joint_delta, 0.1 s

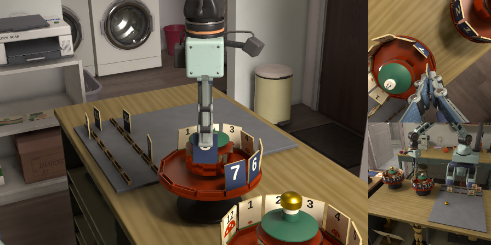R joints 37 41 -4 78 4 62 -15, 476 -375 207, 0 1 -100, -46 -89 -1, 2. Torso joints 400. Base. Camera 119 -1088 582, 37 84 -40, 91 -42 -3

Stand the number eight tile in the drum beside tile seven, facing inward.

R506534500494499468489498 B500500500
